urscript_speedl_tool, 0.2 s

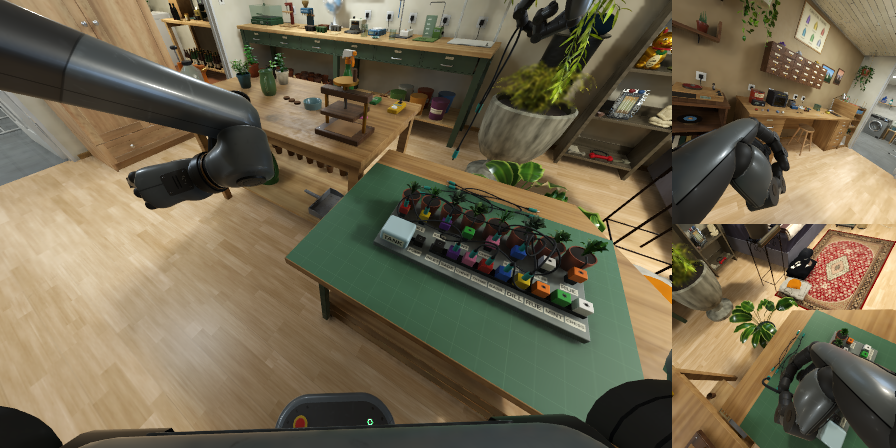R 355 66 570, -35 68 64, 77 60 -21, 0, tips 18 37 108, 24 51 109, 6 45 63, -14 43 57. L -336 264 347, -62 55 55, 72 13 68, 0, tips 12 -47 104, 24 -47 106, 6 -44 67, -13 -42 60. Base. Head -1 47. Camera 528, 0 74 68, 100 0 0

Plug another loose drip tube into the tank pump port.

speedl(in_tool([-0.137, -0.183, 0.007, 0.29, -0.06, 0.04]), a=5) # right
rq_move(255) # right
set_thumb([0.000, 0.000, 0.000]) # right
set_index([0.000, 0.000, 0.000]) # right
set_middle([0.000, 0.000, 0.000]) # right
set_ring([0.000, 0.000, 0.000]) # right
speedl(in_tool([0.000, 0.000, 0.000, 0.00, 0.00, 0.00]), a=5) # left
rq_move(255) # left
set_thumb([0.000, -0.008, -0.002]) # left
set_index([0.000, 0.000, 0.000]) # left
set_middle([0.000, 0.003, 0.017]) # left
set_ring([0.000, 0.004, 0.014]) # left
set_base([0.000, 0.000, 0.00])
set_head([0.00, 0.00])
